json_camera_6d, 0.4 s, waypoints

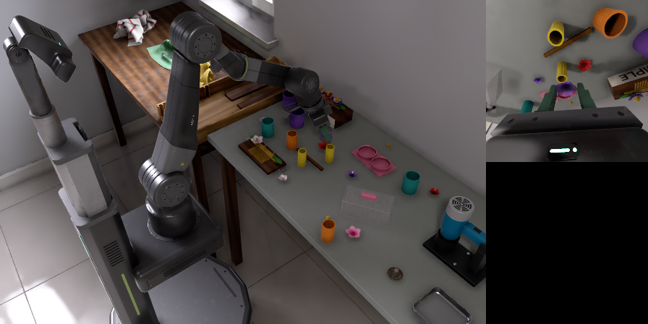R 266 -94 1470, 41 61 67, -18 -67 72, 41. Base. Camera 1068, -5 -73 -69
{"arm": {"position": [0.266, -0.094, 1.470], "rotation": [-0.892, 0.422, 0.162, -0.184, -0.667, 0.722], "gripper": 0.041}, "base": [0.000, 0.000, 0.000]}

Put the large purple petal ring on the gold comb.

{"arm": {"position": [0.128, -0.084, 1.472], "rotation": [-0.879, 0.464, 0.113, -0.253, -0.653, 0.714], "gripper": 0.036}, "base": [0.000, 0.000, 0.000]}
